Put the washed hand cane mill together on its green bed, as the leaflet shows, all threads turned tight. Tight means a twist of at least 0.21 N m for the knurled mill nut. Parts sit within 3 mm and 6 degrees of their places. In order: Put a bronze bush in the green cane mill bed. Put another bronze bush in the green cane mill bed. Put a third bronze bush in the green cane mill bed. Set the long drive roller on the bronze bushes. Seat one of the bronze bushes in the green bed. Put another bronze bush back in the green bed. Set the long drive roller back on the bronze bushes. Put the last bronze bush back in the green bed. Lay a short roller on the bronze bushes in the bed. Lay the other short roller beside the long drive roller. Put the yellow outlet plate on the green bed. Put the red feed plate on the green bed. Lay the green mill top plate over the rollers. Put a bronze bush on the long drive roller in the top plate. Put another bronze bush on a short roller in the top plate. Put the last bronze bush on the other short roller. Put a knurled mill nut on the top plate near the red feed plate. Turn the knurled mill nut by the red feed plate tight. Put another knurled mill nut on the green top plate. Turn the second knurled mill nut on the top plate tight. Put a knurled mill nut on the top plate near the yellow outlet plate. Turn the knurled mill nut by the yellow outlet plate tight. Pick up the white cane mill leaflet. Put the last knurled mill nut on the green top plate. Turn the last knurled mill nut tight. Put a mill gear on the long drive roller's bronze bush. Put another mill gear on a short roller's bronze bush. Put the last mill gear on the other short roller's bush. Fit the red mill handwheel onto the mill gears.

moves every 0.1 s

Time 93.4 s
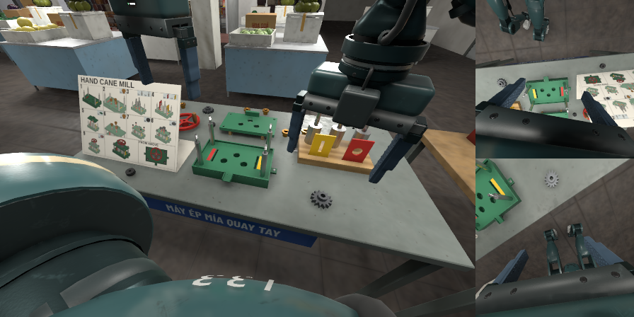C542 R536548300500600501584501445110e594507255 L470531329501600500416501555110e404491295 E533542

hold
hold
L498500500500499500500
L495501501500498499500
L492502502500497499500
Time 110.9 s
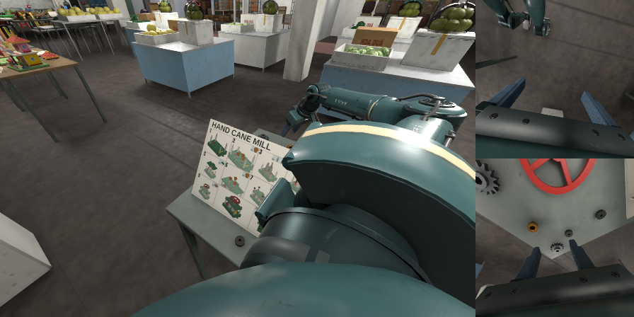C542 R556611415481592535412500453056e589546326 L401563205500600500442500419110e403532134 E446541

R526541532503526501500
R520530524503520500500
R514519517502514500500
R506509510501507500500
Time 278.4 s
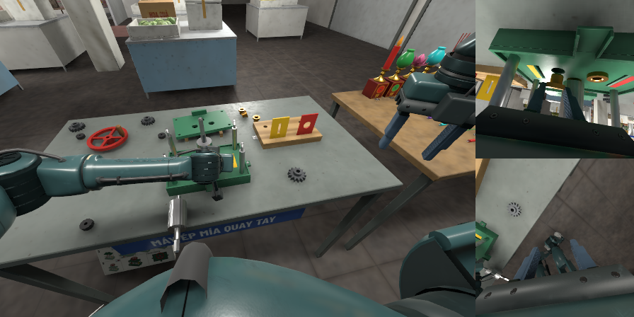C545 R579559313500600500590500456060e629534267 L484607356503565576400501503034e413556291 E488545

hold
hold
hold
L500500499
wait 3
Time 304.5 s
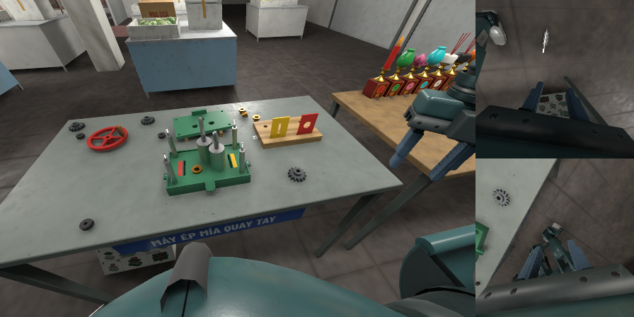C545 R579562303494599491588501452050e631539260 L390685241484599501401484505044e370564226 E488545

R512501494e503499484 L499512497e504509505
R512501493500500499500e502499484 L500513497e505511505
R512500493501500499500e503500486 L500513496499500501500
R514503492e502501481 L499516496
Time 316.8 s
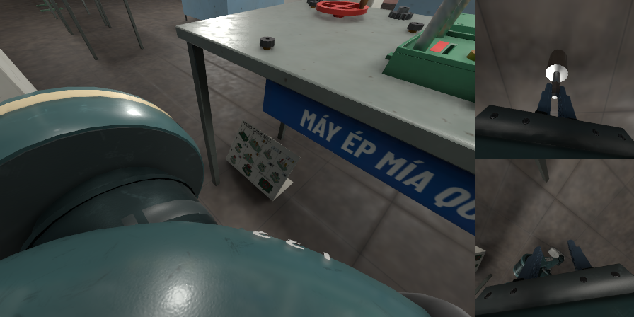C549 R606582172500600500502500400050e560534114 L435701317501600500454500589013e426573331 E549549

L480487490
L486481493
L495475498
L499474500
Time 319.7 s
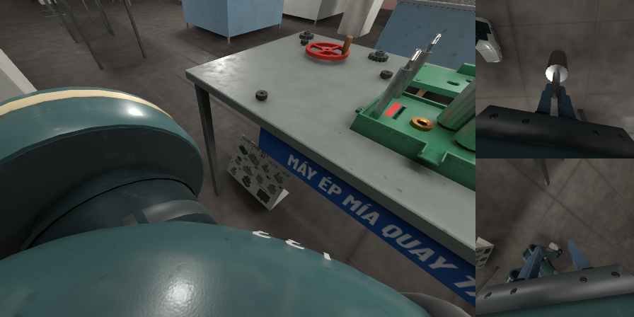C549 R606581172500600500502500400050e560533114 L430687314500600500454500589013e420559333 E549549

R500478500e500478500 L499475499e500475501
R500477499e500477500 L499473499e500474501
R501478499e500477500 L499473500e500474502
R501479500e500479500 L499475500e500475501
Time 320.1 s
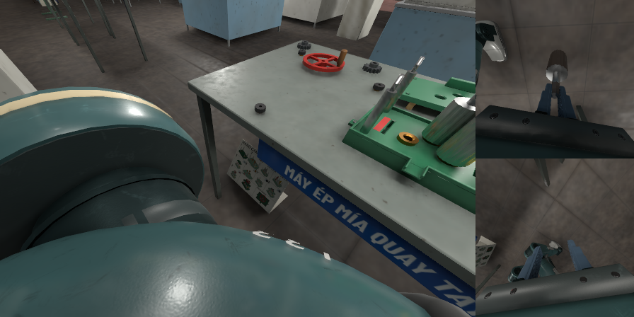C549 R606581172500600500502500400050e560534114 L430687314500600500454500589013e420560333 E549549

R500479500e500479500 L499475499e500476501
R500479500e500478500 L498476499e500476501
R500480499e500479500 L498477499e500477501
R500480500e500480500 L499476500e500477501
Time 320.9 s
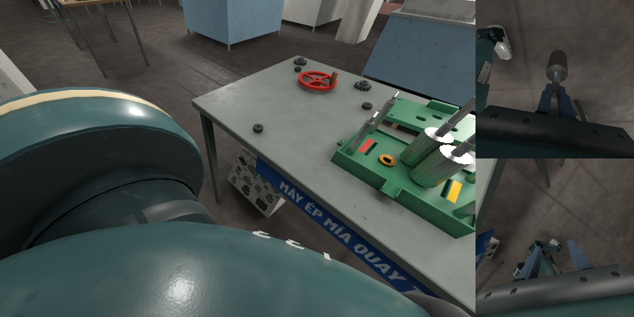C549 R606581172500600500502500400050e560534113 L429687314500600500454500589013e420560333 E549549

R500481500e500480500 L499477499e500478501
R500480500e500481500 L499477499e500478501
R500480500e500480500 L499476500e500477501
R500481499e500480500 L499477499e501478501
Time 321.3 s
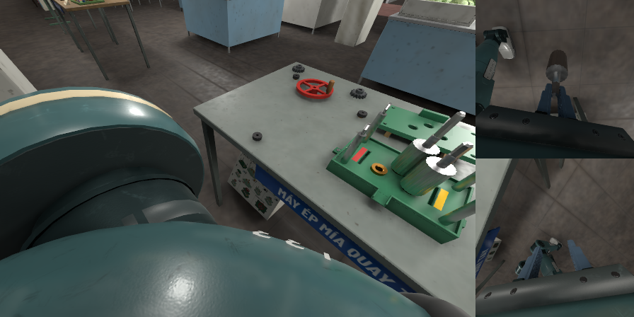C549 R606580172500600500502500400050e560533113 L430687314500600500454500589013e420559333 E549549

R500480499e500478500 L499476500e500476501
R501480500e500479500 L499476499e500477501
R501480500e501480500 L499476499e500477501
R501479500e500479500 L499475499e500476501
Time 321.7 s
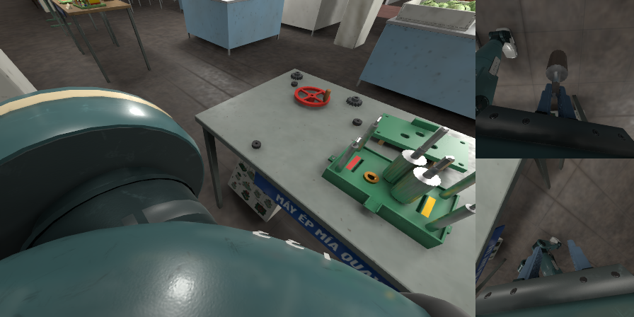C549 R606581172500600500502500400050e560535113 L430687314500600500454500589013e420560333 E549549

R500479499e500478500 L498476500e500476501
R500481499e500478500 L498478499e501478501
R500485500e499479500 L499481499e502482500
R500489500e500484500 L500485499e502486501
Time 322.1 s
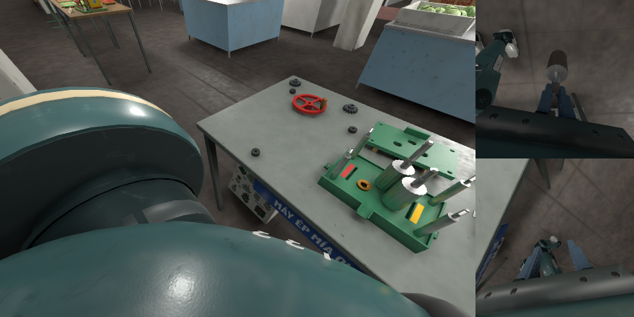C549 R606582172500600500502500400050e560535113 L429689314500600500454500589013e421562333 E549549

R500493499e500490500 L499489500e502492501
R500496499 L498492499e501496501
L499494499
hold
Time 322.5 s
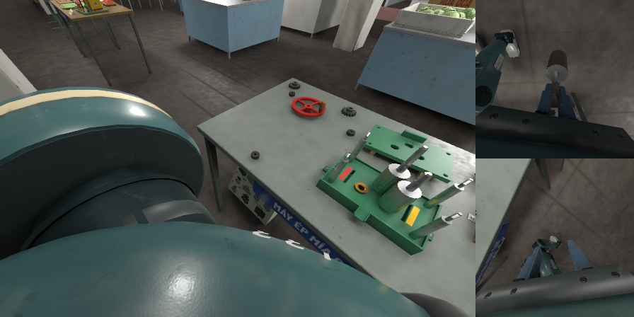C549 R606583172500600500502500400050e560535113 L429689314500600500454500589013e421562333 E549549

hold
hold
E498500
R501500500 E483497
E455493
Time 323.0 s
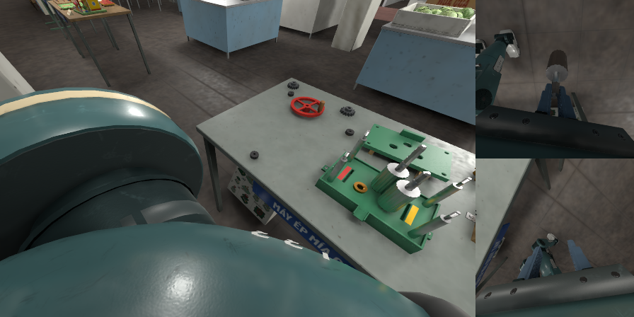C549 R606583173500600500503500400050e561535114 L429689314500600500454500589013e420562332 E548549

E420488
E391484
E373481
E372480
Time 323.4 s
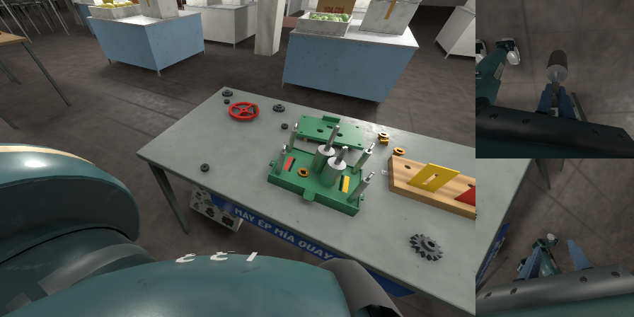C545 R620584220500600500542500409050e602536147 L401690277500600500422500563013e385563291 E525545

E388483
E418487
hold
hold
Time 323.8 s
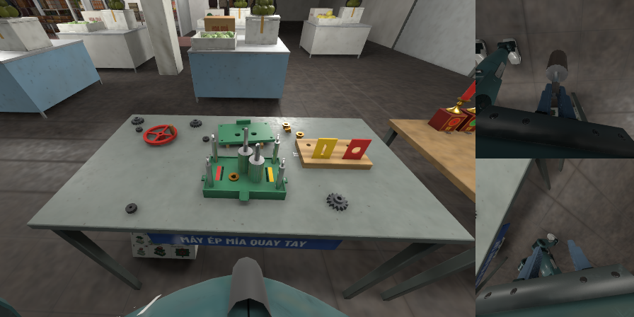C542 R613585267500600500575500434050e625537193 L389692233500600500404500527013e370565240 E501541

hold
hold
hold
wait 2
L500489506
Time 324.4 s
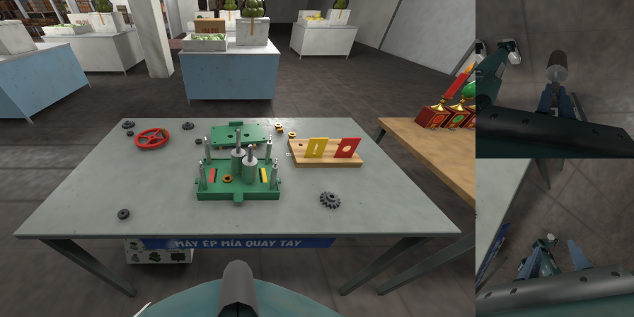C541 R612585270500600500576500435050e626538196 L389692231500600500403500524013e369565236 E500541

L501480515499499500500
L502468529500499500500
L503460538501499500500
L503454544501498500500
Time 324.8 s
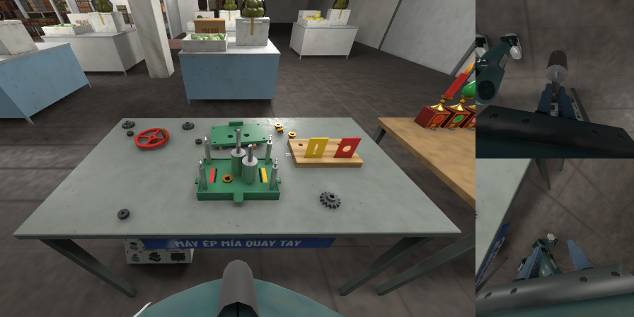C541 R612585270500600500576500435050e626538196 L390683239500600500403500523013e367554237 E500541

L505453544501498500500
L505452545502498500500
L505452546502498500500
L506450543502498500500
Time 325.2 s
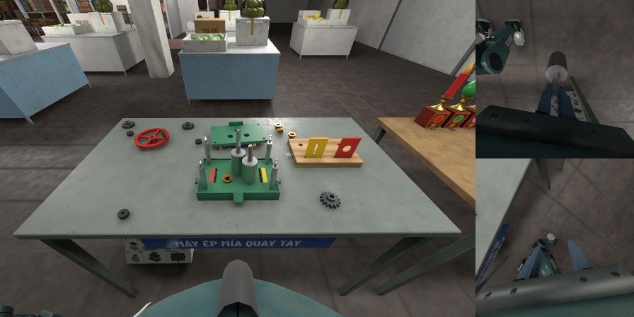C541 R612586270500600500576500435050e626538196 L391663259501600503402500520013e365541231 E500541

L508448540502498499500
L510446536502498500500
L513445532503497500500
L516443527503497500500
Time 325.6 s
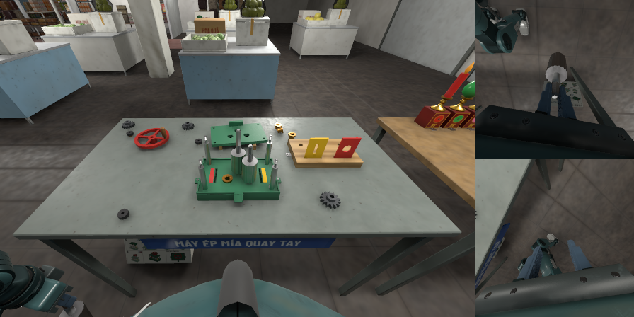C541 R612585270500600500576500435050e626538196 L396638277501600506401500517013e366535224 E500541

L518440523503497500500
L520438519503497500500e502495485
Re501502500 L521439515503497500500e502499488
L522439514503497500500
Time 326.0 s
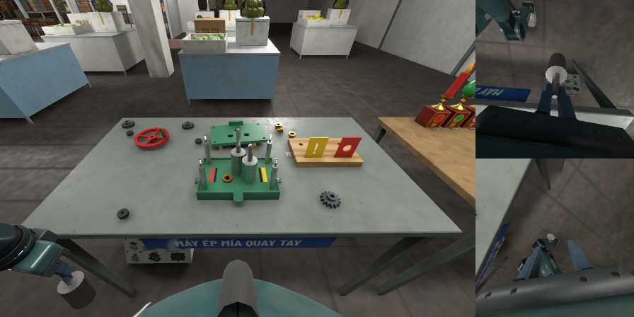C541 R612585270500600500576500435050e626537196 L404612285501600509401500512013e367532219 E500541

L523439514503497500500
L525441515504497500500
L529444516504497500500
L537450520504497499500
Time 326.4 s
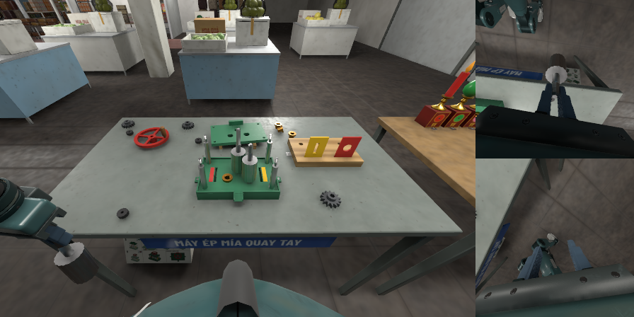C541 R612584270500600500576500435050e626537196 L415587290501599513400499508013e366535227 E500541

L545458524505496499500e501517567
Re500498500 L552470527505495499500
L557480527505495500500
L559489526504496500500
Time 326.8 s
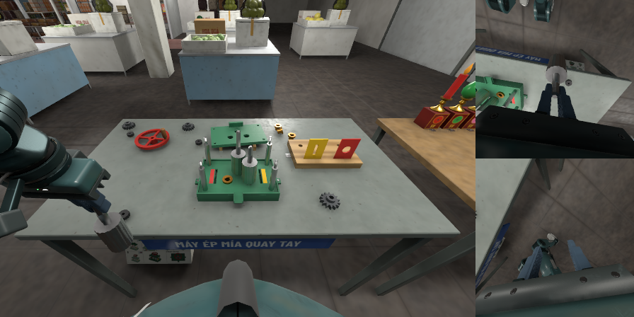C541 R612587270500600500576500435050e626539196 L436576301499598519400499502013e371546261 E500541

L560492527505496499500e540490571
L560494525504496499500
Re501501500 L560492525504496500500e546472551
L560493526504496499500e549468543
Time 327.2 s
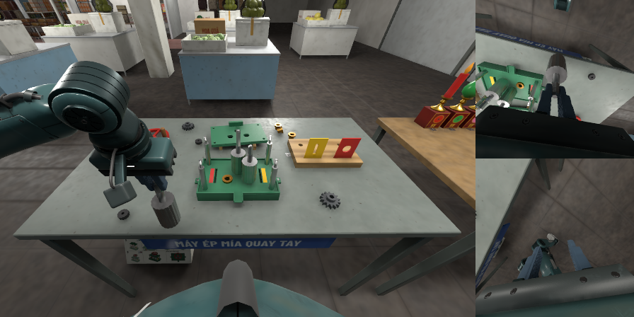C541 R612586269500600500576500435050e626538196 L462574312498597524400499496013e391540289 E500541

L558493528505495499500e550473536
L551495529504496500500
L542497533503497500500
L529499535
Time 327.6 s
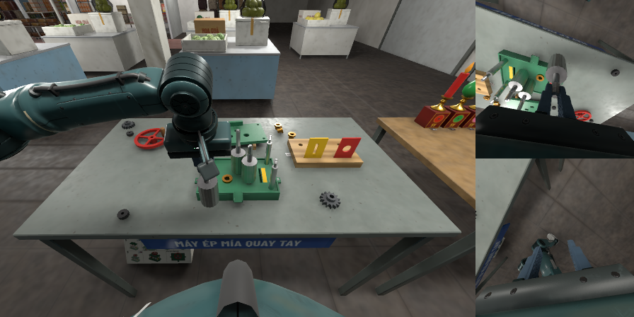C541 R612586270500600500576500435050e626538196 L482573323496596529401499490013e412533303 E500541

L518500536502499499500
L509501536
L504502537
L501502538
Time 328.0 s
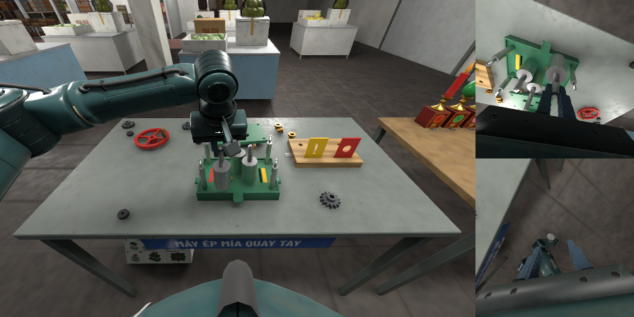C541 R612586269500600500576500435050e626538196 L489575340497595531401500488013e419535306 E500541

L500502538
L499501533e508498502
L500500524
L499497513
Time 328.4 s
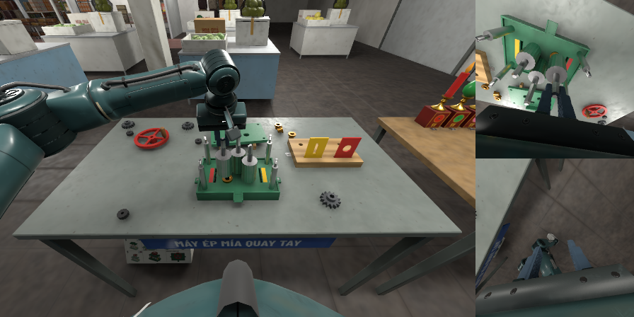C542 R612585269500600500576500435050e626538196 L489577354497595531401500488013e423535307 E500541

hold
L499496500
L499496500501500500500
hold
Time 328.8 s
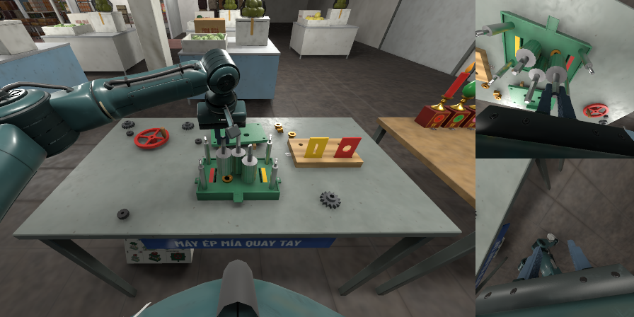C541 R612585269500600500576500435050e626538196 L489577355497595531401501489013e424535307 E500541

hold
L502498500499501500500
L503500502497501499500
L503500502497501499500
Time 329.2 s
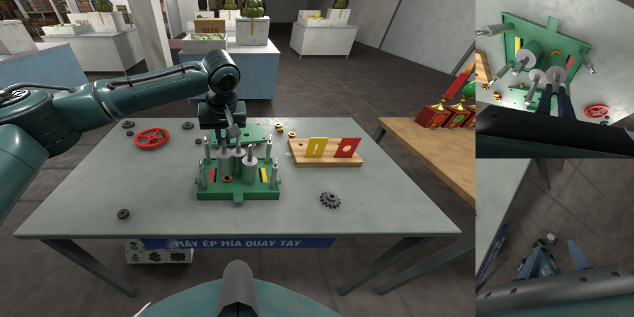C541 R612585269500600500576500435050e626538196 L490578356498596529401501489013e425536307 E500541

L502499502497501499500
L502498501
hold
hold
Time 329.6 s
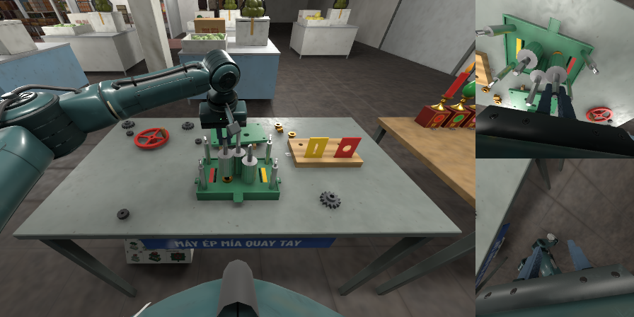C542 R612585269500600500576500435050e626538196 L491579357499597526400501490013e426536307 E500541

hold
hold
hold
L500495498
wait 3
L500496499500500500500
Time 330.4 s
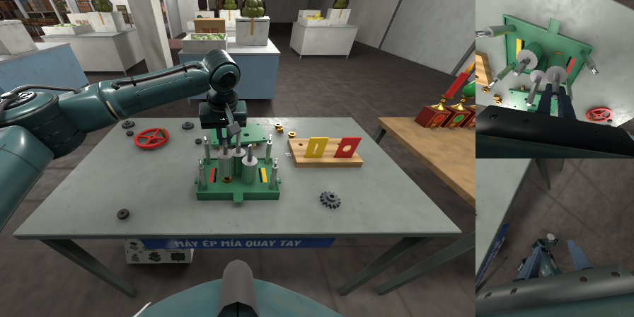C541 R612585269500600500576500435050e626538196 L491579357499597526400501490013e426536307 E500541

L500498499499500500500
L500500499
L501501499
L501500499
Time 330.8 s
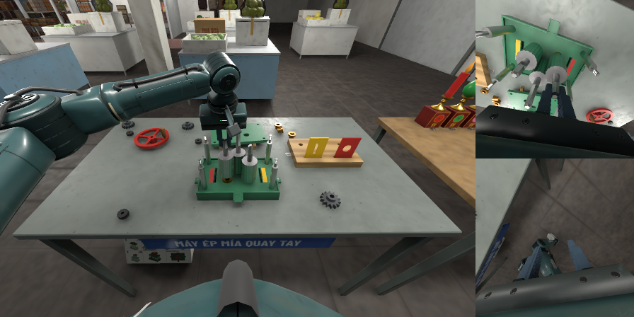C541 R612585269500600500576500435050e626538196 L491581357499597525400501490013e426537307 E500541

L500500499
L500501499
L500501499500500500500
L500501499
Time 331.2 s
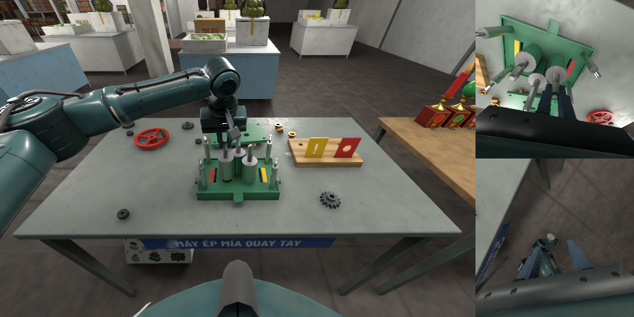C541 R612585269500600500576500435050e626538196 L491582357499597525400501490013e426538307 E500541

L500500499
L500501499
L500501499
L500501499
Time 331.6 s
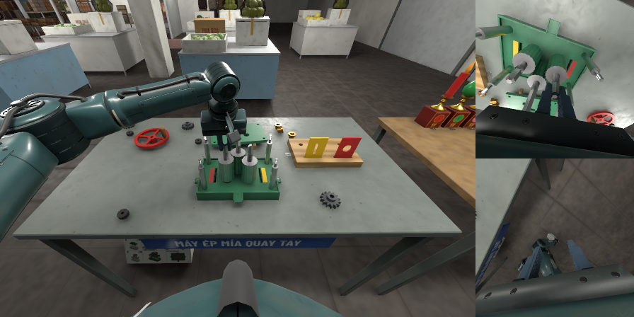C541 R612585269500600500576500435050e626538196 L491585357499597525400501490013e426539307 E500541

hold
hold
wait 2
L501497499
hold
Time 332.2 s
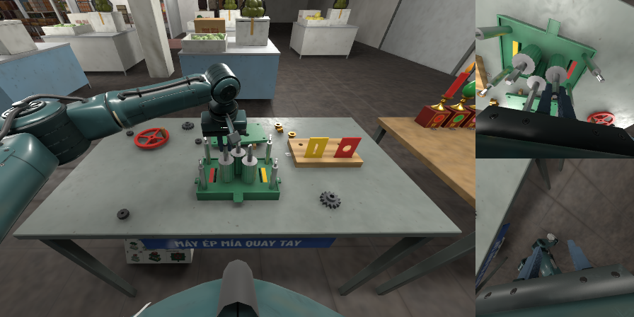C541 R612585269500600500576500435050e626538196 L491585357499597525400501490013e426540307 E500541

L500498498
L500498499
L500498499
L500498499
L500499499
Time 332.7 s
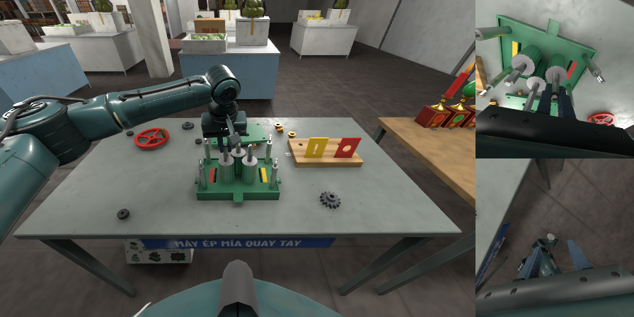C541 R612585270500600500576500435050e626538196 L491586357499597525400501490013e426540308 E500541

hold
L500500499
L500501499
hold
hold
L500497500
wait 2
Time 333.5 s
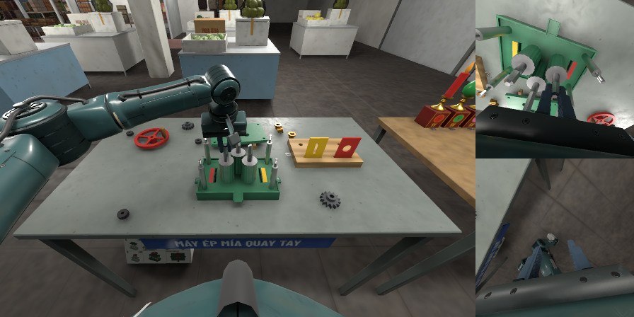C541 R612585269500600500576500435050e626538196 L491586357499597525400501490013e426540308 E500541

hold
L500496499
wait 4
L500496499500500500506
hold
